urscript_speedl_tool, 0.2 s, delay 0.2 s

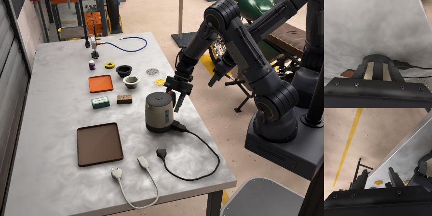R 217 686 1162, -36 89 27, -61 0 -79, 55. L 23 760 1076, -36 81 -46, 79 0 -62, 55. Camera 1661, -1 58 81, 100 2 0

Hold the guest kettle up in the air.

speedl(in_tool([0.000, 0.000, 0.000, 0.00, 0.00, 0.00]), a=5) # right
rq_move(127) # right
speedl(in_tool([-0.001, -0.001, 0.001, -0.01, 0.01, 0.01]), a=5) # left
rq_move(214) # left
